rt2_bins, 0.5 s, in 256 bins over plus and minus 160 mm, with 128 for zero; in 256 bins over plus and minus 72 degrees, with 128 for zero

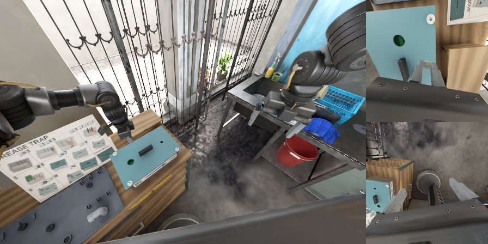R 358 -351 431, 0 0 -100, -58 -81 0, 110. L 550 210 206, -1 0 -100, 97 24 -1, 20. Base. Camera 128 -12 770, 66 -10 -74, -15 -99 0

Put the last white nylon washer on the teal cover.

0 128 128 128 128 128 128 0 182 54 136 128 127 148 219 128 128 128
